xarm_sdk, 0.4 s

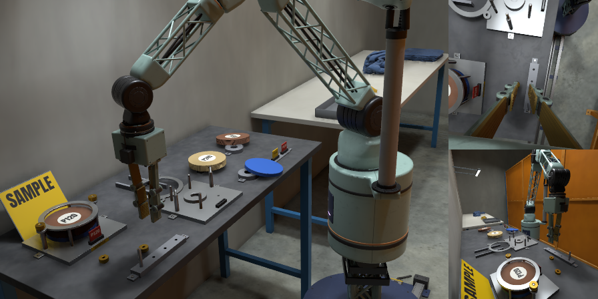R 669 507 981, -1 -2 -100, -91 42 0, 32. Base. Camera 256 1657 1619, 15 -92 -36, -99 -14 -6
arm.set_servo_cartesian([669.1, 507.3, 980.7, -180.0, -1.0, -115.0])
arm.set_gripper_position(155)
base.move(0.0, 0.0, 0.0)

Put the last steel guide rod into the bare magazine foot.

arm.set_servo_cartesian([676.2, 599.7, 973.6, -180.1, 0.2, -115.0])
base.move(0.0, 0.1, 0.0)
